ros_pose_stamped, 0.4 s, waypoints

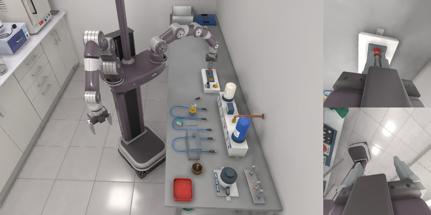R 318 -436 282, 0 0 -100, 0 -100 0, 94. L 162 693 82, 0 0 -100, 68 74 0, 19. Base. Camera 1118 -672 1197, -54 45 -71, 65 76 -1
right_pose: {position: {x: 0.3181, y: -0.4355, z: 0.2824}, orientation: {x: 1.000, y: 0.000, z: -0.001, w: 0.000}}
right_gripper: {position: 0.0940}
left_pose: {position: {x: 0.1622, y: 0.6935, z: 0.0825}, orientation: {x: 0.363, y: 0.932, z: -0.002, w: 0.000}}
left_gripper: {position: 0.0187}
base: {forward: 0.0000, left: 0.0000, turn_left: 0.000}

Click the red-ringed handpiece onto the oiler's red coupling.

right_pose: {position: {x: 0.3181, y: -0.4358, z: 0.2823}, orientation: {x: 1.000, y: 0.000, z: -0.001, w: 0.000}}
left_pose: {position: {x: 0.1622, y: 0.6934, z: 0.0730}, orientation: {x: 0.363, y: 0.932, z: -0.002, w: 0.000}}
left_gripper: {position: 0.0003}
base: {forward: 0.0001, left: -0.0002, turn_left: 0.000}
